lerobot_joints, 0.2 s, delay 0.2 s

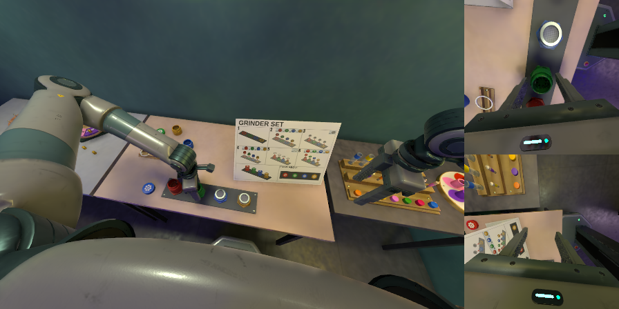R joints 92 75 -94 141 -91 88 -12, 383 -352 1052, 0 0 -100, -98 21 0, 74. L joints 84 44 -127 135 -125 66 -150, 366 216 848, 0 0 -100, -95 -32 0, 74. Torso joints 803. Base. Head 10 55. Camera 126 12 1517, 56 10 -82, 17 -98 0
{"right_j1.pos": 92.5, "right_j2.pos": 75.0, "right_j3.pos": -94.1, "right_j4.pos": 140.9, "right_j5.pos": -91.0, "right_j6.pos": 88.4, "right_j7.pos": -11.9, "right_grip.pos": 58, "left_j1.pos": 83.6, "left_j2.pos": 43.5, "left_j3.pos": -127.1, "left_j4.pos": 135.2, "left_j5.pos": -125.2, "left_j6.pos": 66.0, "left_j7.pos": -150.3, "left_grip.pos": 58, "t1.pos": 802.9, "forward.pos": 0.0, "left.pos": 0.0, "turn_left.pos": 0.0, "pan.pos": 10.0, "tilt.pos": 55.0}

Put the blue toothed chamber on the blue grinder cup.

{"right_j1.pos": 92.4, "right_j2.pos": 75.0, "right_j3.pos": -94.2, "right_j4.pos": 140.9, "right_j5.pos": -91.0, "right_j6.pos": 88.3, "right_j7.pos": -11.9, "right_grip.pos": 58, "left_j1.pos": 85.7, "left_j2.pos": 45.1, "left_j3.pos": -124.5, "left_j4.pos": 137.9, "left_j5.pos": -121.8, "left_j6.pos": 68.4, "left_j7.pos": -144.1, "left_grip.pos": 58, "t1.pos": 803.0, "forward.pos": -0.1, "left.pos": 0.0, "turn_left.pos": 0.0, "pan.pos": 10.0, "tilt.pos": 55.0}
